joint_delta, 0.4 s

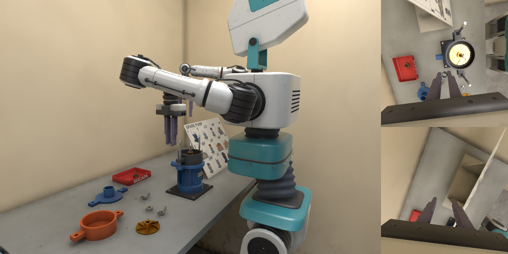R joints 116 36 -109 64 -70 96 -80, 566 -300 303, 0 0 -100, -97 -26 0, 50. L joints 107 21 -98 100 -75 85 -14, 419 44 223, 0 -1 -100, -100 2 0, 19. Torso joints 392. Base. Camera -190 880 457, 51 -84 -16, -85 -52 1

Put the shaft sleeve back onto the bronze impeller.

R497501499503499496502500 L538440532552545500612482 T503 B500500500
